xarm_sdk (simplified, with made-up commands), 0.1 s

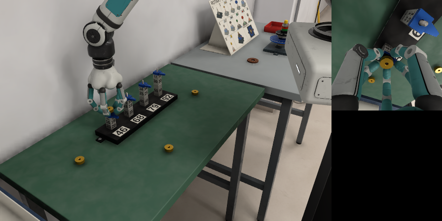R 670 -27 95, 0 0 -100, -73 69 0, 34, tips 0 -25 146, 24 -8 147, 15 20 147, -15 20 146, -24 -8 146. Base. Camera 295 741 599, 20 -83 -53, -97 -22 -2
arm.set_servo_cartesian([670.2, -27.4, 94.6, -180.0, 0.1, -133.5])
arm.set_gripper_position(183)
arm.move_thumb(0.0, -24.9, 146.5)
arm.move_index(23.9, -7.6, 146.8)
arm.move_middle(14.9, 20.5, 146.6)
arm.move_ring(-14.5, 20.1, 146.4)
arm.move_little(-23.9, -7.8, 146.3)
base.move(0.0, 0.0, 0.0)

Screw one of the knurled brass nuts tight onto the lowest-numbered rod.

arm.set_servo_cartesian([670.7, -27.2, 94.5, -179.9, 0.2, -110.8])
arm.move_thumb(0.0, -25.4, 146.5)
arm.move_index(24.0, -8.3, 146.7)
arm.move_middle(14.7, 20.3, 146.6)
arm.move_ring(-14.3, 19.9, 146.3)
arm.move_little(-23.8, -7.7, 146.3)
base.move(0.0, -0.1, 0.0)
